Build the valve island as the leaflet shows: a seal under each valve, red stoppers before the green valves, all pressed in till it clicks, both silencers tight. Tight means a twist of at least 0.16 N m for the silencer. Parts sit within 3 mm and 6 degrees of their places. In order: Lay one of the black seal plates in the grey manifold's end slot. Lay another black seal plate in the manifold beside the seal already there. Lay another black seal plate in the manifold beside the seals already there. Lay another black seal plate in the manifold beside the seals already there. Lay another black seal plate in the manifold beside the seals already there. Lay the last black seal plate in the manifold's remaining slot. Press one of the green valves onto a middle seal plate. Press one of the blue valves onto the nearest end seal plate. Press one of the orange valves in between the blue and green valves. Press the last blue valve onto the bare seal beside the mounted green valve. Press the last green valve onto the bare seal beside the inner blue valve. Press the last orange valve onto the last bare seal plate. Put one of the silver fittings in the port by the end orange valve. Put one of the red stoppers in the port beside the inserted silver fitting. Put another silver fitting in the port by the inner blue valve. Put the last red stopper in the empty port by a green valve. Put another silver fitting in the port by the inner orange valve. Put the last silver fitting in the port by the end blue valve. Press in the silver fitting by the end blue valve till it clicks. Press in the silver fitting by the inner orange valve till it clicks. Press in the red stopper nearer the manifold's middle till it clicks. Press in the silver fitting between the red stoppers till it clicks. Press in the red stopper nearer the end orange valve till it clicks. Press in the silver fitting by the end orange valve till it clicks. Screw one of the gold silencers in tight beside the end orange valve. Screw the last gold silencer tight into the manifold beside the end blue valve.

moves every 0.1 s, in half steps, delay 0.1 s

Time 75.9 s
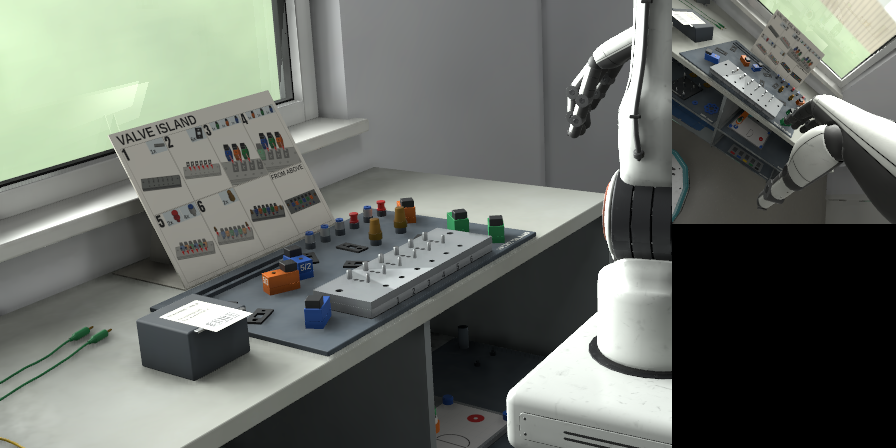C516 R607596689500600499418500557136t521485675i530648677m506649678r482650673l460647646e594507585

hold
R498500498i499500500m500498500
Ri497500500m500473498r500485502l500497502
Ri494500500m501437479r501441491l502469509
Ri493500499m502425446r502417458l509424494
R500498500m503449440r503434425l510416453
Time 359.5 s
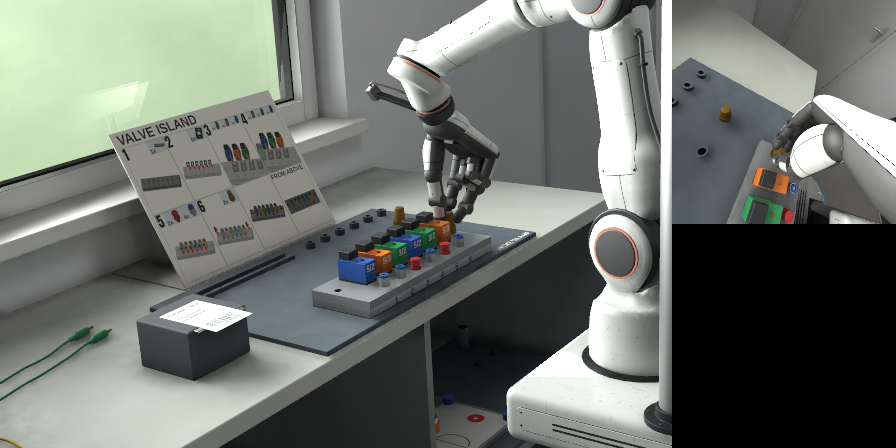C516 R540638734486599490577517561008t522549677i534574677m509583679r485561579l469559572e590534639

R502502500479602487500i499497499m499488495
R502504500479604487500
R502504500479606487500
R502504498480606489500
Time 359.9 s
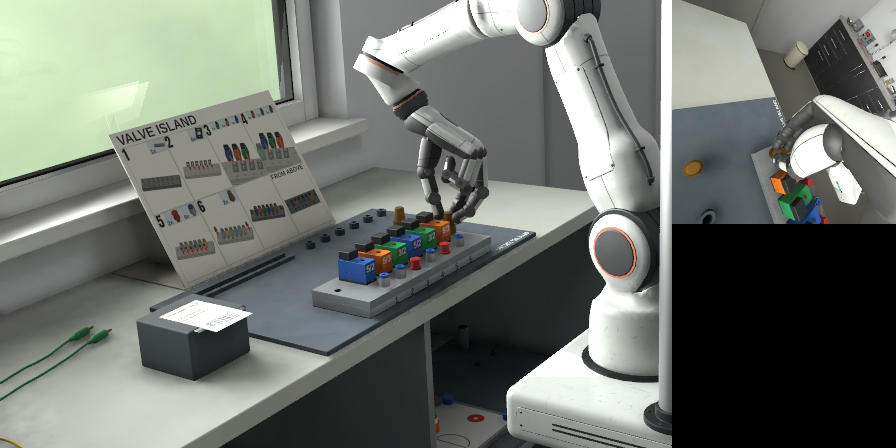C516 R540638734488599489599511487007t521550676i533574677m509582679r485561579l469559572e576541658

R504504497480606489500
R504504497480608489500
R501504496480604489500
R501502496480604491500
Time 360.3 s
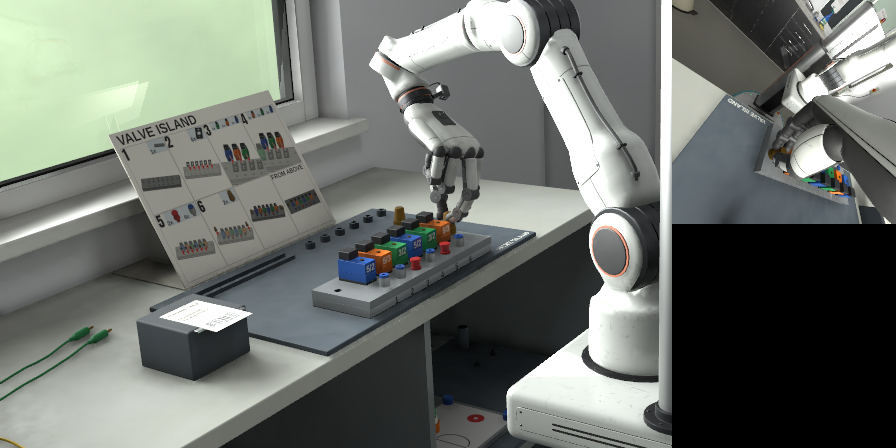C516 R541638734487598487559497420006t521551676i534575678m509582679r485561579l469559572e572551676

R501502496487574494500
R499502496492532499500m499487493
hold
hold
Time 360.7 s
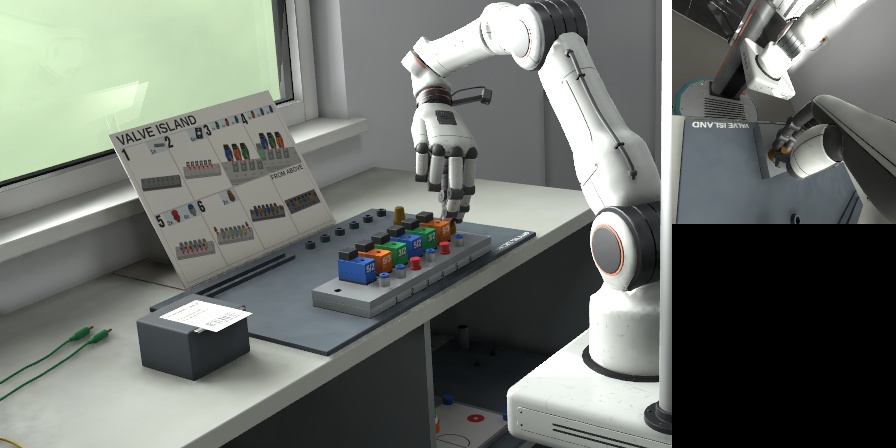C516 R541638734486598486520489403006t521552676i534575678m509583679r485561579l469559572e576554682

Rt501508498i499497499m500491496
Rt500502500i500499500m500498500
Rt500499500i500501500m500501500
Rt500499500i500502500m500501500
Rt500498500i500502500m500502500
Rt500498500i500503500m500502500
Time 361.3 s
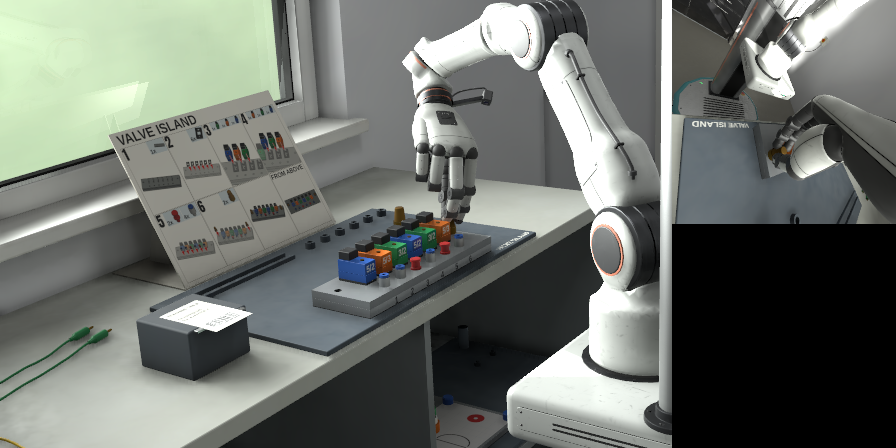C516 R541638734486598485521488403010t521550676i534577678m509584680r485561579l469559572e577554682

R499500496500500500500t500493500i500510500m500506499r500499502l500499502
Rt500493500i501513500m500504499r501495505l500499505
Rt500496500i500510500m500502499r500499507l500498504
Rt500501500i499503500r500499505l501498507
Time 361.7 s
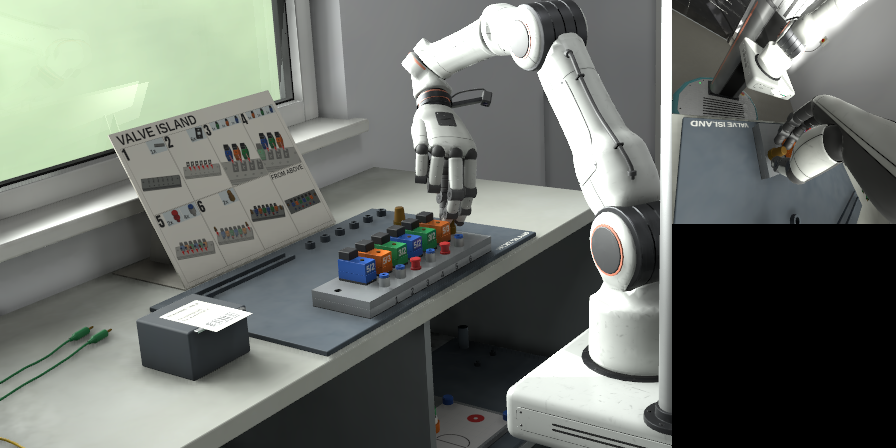C516 R541639734486598485521488403025t521543676i535589678m509589679r486558583l468558576e576554682

R502494498502488502500i499499500l501499504
R502484500507454507500r500500503l500501504
R500474500512424510500i500499500r500500503l501500502
R500474502514406512500r500500503l501500502
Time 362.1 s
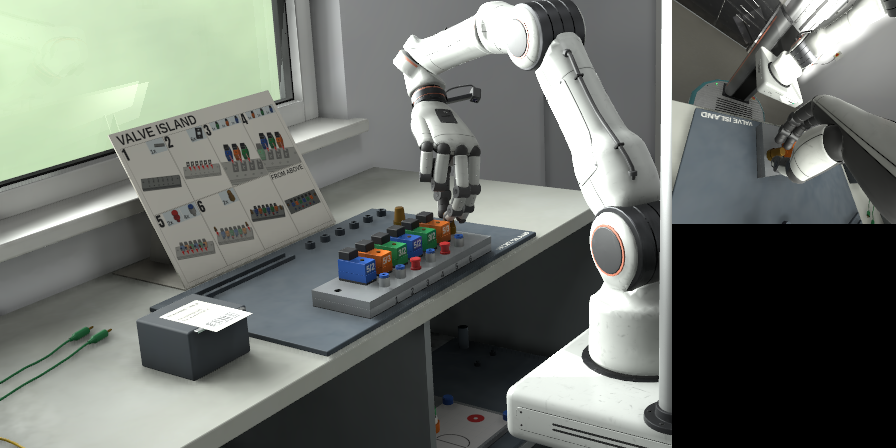C516 R541637734485598485543493410023t521544676i534589678m509589678r486558589l469557582e575554681

R500478502516398511500r500500503
R500484502516396511500r500500503l500499502
R500490500518394511500
R500496498518394511500r500499502l501499501
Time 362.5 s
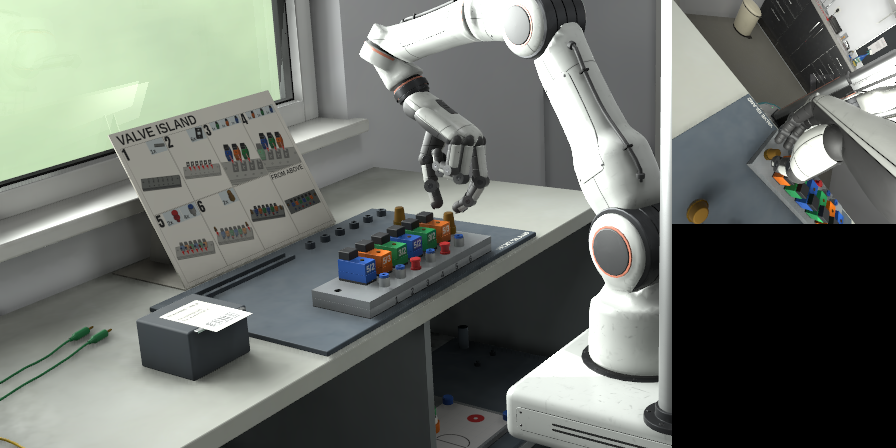C516 R541633735486598485593508463023t521544676i534589678m509589678r486558592l469556584e573547669

R497496496519394513500
R499496496519398513500
R499496496519400513500
R499496496519400513500
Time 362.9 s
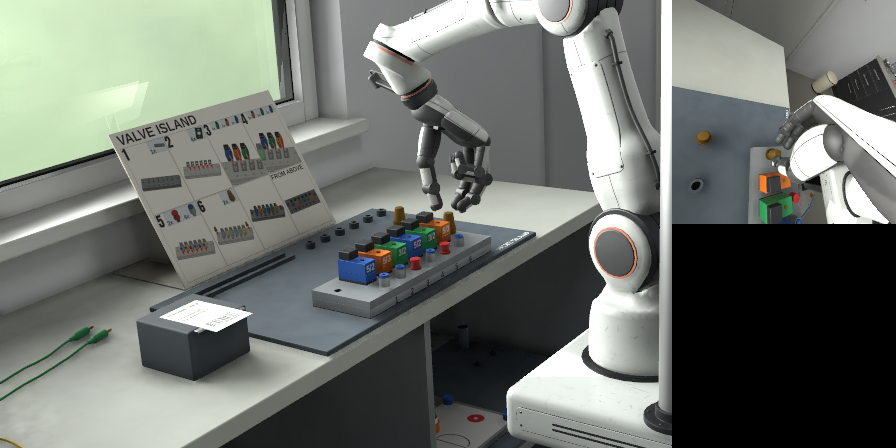C516 R540633735487598486590518541023t521544676i534589678m509589678r486557594l470555585e581537650

R499496496519400513500
R501496496517410513500
R501496496515424514500
R501496496514432512500
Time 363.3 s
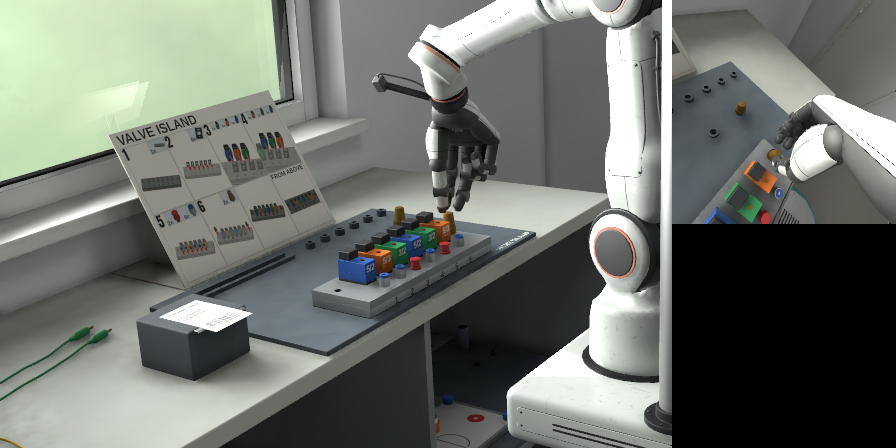C516 R540633734488598486539517590023t521544676i534589678m509589678r486557594l470555585e596533632

R502498498512440510500
R502498500510452510500
R502498500508458509500
R504498499508460509500
